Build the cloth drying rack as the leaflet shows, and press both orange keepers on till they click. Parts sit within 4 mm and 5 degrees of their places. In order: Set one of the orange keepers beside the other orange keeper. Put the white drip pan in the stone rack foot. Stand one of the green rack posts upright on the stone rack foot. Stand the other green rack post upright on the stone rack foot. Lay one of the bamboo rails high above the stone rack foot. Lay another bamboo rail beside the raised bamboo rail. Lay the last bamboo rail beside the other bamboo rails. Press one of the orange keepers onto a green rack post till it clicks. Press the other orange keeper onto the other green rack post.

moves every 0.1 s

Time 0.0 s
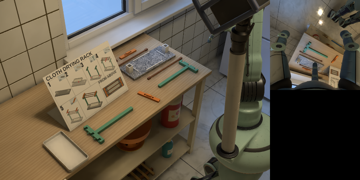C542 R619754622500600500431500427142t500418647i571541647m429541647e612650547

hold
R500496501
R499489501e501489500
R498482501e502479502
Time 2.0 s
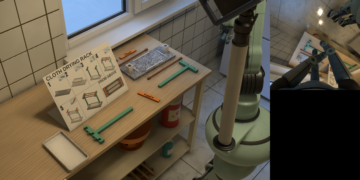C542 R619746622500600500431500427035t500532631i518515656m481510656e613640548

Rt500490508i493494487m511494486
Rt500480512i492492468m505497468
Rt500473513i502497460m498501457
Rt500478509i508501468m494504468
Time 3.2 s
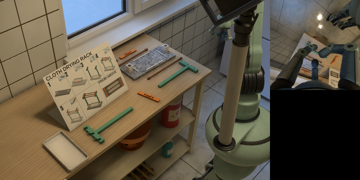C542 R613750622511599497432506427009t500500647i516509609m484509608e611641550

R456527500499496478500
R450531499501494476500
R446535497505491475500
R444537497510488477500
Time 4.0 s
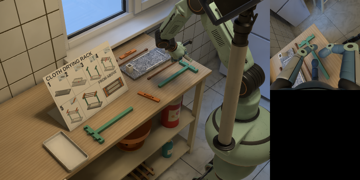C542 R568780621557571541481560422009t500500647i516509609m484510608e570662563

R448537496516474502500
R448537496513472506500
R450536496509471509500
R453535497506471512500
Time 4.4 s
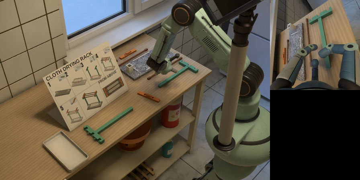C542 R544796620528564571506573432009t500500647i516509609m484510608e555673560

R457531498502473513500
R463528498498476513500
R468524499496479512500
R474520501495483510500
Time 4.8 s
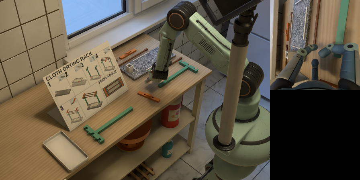C542 R528806619495567574515574434009t500500647i516509609m484510608e550681562

R483513501495488507500
R492507501497493504500
hold
R501500502
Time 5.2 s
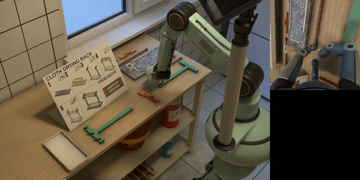C542 R522811619481570569518572433009t500500647i516509609m484510608e551683565

hold
hold
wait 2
R500500501
R499500503
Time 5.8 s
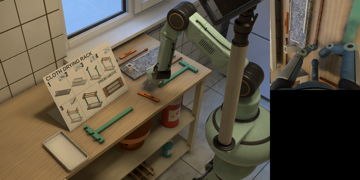C542 R523810619481569569518572433009t500500647i516509609m484510608e551683565

R499500504
R499501505
R499501505
R499501505
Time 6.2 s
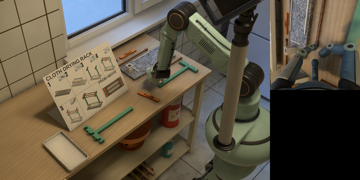C542 R522811621481569569518572433009t500500647i516509609m484510608e551683566

R499501505
R499501505
R499500505
R499500505
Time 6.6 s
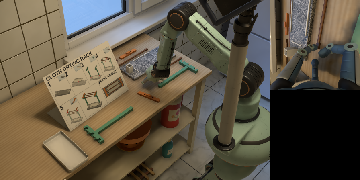C542 R522811624481570569518572433009t500500647i516509609m484510608e552684568

R499501505499500500500
R498501505
R499501504
R499503502
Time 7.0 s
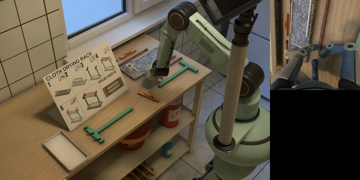C542 R521811626482570569518571432009t500500647i516509609m484510608e552684569

R500504501
R500505501
R500505501
R500505500
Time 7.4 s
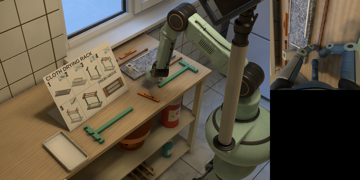C542 R521814626481570569518571432009t500500647i516509609m484510608e552686569

R500504499
R500500500
hold
hold
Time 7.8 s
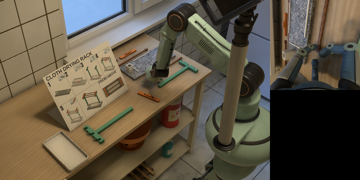C542 R521814626481570569518571432009t500500647i516509609m484510608e551687569

Rt500500499
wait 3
R500501499
R500503499
R500504499
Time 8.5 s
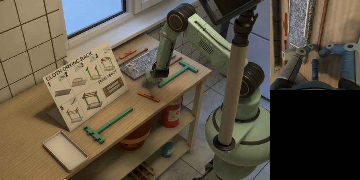C542 R521814626481570569518571432009t500499647i516509609m484510608e551687570

R499502498t500502500
R496502495500501500500
R492502491500502500500
R489502485500502500500t500504498
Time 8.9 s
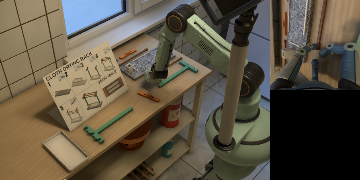C542 R519814624482570569517572432011t500497648i516509609m484510608e550687568

R488502481500502500500t500505497
R490502478t500506497
R493500477t500501499
R498500476t500499501
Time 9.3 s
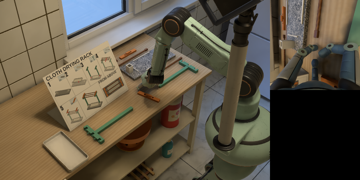C542 R515815614484570570516572432010t500502646i516509609m484510608e545687561

R502501477
R504502477501502500500
R506502477501504500500
R507502480500505499500
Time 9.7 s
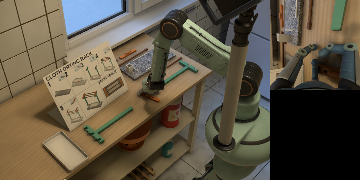C542 R517816604485569571513572432009t500500647i516509609m484509608e542687555

R506502484500505499500
R504502489500503500500m500501501
R502501495500502500500
R501501498
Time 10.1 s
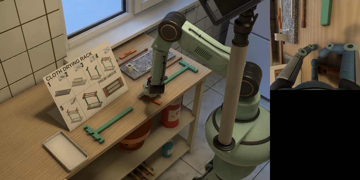C542 R519816599489569571510572431009t500500647i516509609m484509608e540687552

hold
hold
R500498500m500502501
R500495501
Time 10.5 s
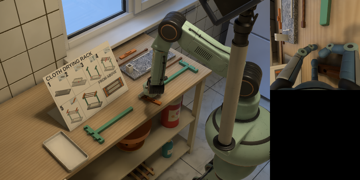C542 R519815599490569571510572431009t500500647i516509609m484509608e540687551

R501488506500499500500
R503481512500498500500
R506480522500496500500
R508487531500494500500m500499500
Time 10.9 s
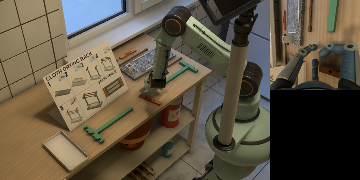C542 R521809604487569571512572432009t500500647i516509609m484510609e545681554

R508497534500493500500
R508506531500494499500
R506508521500496499500
R503505511500498500500
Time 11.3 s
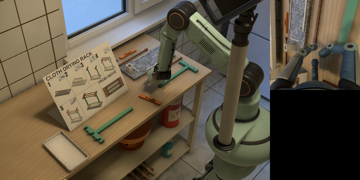C542 R524809616482570569518572433009t500500647i516509609m483509608e551681564

R501502504
hold
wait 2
R500501501
R499501503
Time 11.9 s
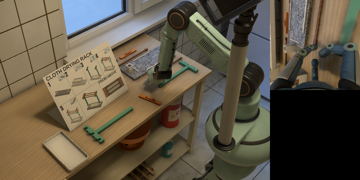C542 R524810618481570569519572433009t500500647i516509609m483509608e551682565

R499501505
R499501505
R499501505
R499501505
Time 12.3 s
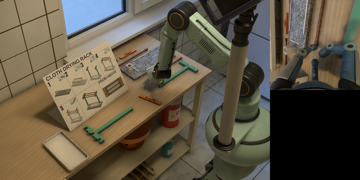C542 R523811620482570569519572433009t500500647i516509609m483509608e552683566

R499501505
R499501505501500500500
R499501505
R499502505
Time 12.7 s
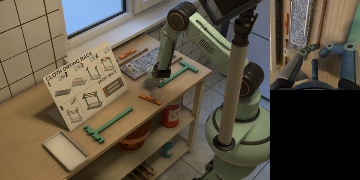C542 R523811623482569570519572433009t500500647i516509609m483509608e552684567

R499502504
R499501504
R499502504
R499504502
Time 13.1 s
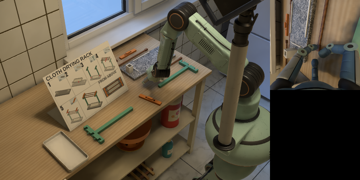C542 R522812625482569570519572433009t500500647i516509609m483509608e552685568

R500505501
R500505500
R500505500
R500505500
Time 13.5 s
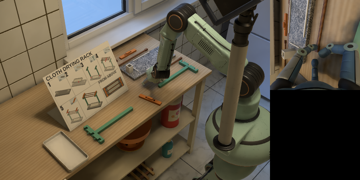C542 R522814625481569570519572434009t500500647i516509609m483509608e551687569

R500500500
hold
Rt500501499
hold
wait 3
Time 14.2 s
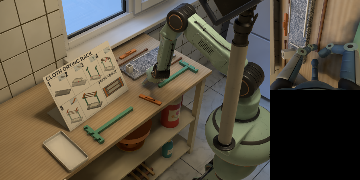C542 R522814625482569570519572433009t500500647i516509609m483509608e551687569

R500502500
R500504499
R500504498
R500503497500501500500
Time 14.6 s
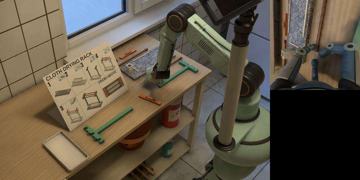C542 R522814624481569570519573434010t500498647i516509609m483509608e551687569

R499502494499504500500
R497502489499506500500t500504498
R496502482500508499500
R496502478500509499500t500506497
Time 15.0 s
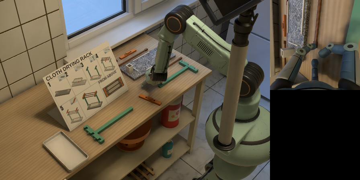C542 R522814620487569571513572432011t500496648i516509609m483509608e548687565

R496502476500508500500t500507497
R497501478500506500500t500503499
R497501478500502500500t500499501i500501500
R497501478500499500500
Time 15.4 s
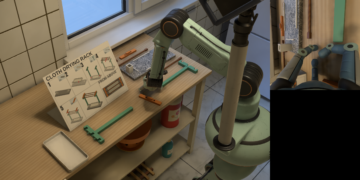C542 R520815610493569572508572431010t500502646i516509609m483509608e543687558

R498501478500497500500
R498502479500497500500t500499500
R498502484499497500500
R498502489
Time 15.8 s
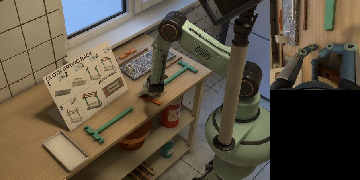C542 R519816601490569571511572432009t500500647i516510609m483509608e541687553

R500502494500499500500
R500502497
Rm500501500
Rm500502500
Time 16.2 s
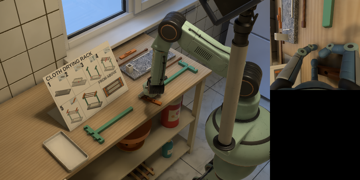C542 R519816599489569571511572432008t500500646i516510609m484508607e540687552

hold
Rm500503501
R500500500500500500500
R500499500m500503501
R501498500500500499500
R503493502
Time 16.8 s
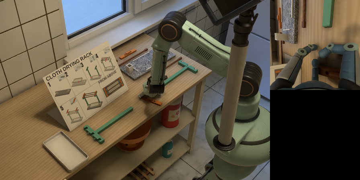C542 R519815599489570571511572431009t500500646i516510609m484510608e540687552

R506486506499501499500
R515482516497504497500m500499500
R525482526495506496500
R531484532493507497500
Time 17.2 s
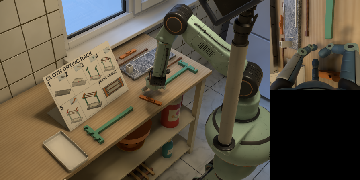C542 R526809606495573568510568428009t500500646i516510609m484510608e547679556

R535487535492508497500m500499500
R536491536492507497500
R536494536492507498500
R537497537492507500500
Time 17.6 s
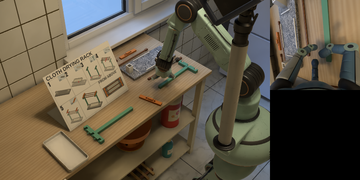C542 R542805621505581559504559419009t500500646i516510609m484510608e561672566

R538500537493506501500
R538503537493505502500
R539505538493505503500
R536506535495504503500
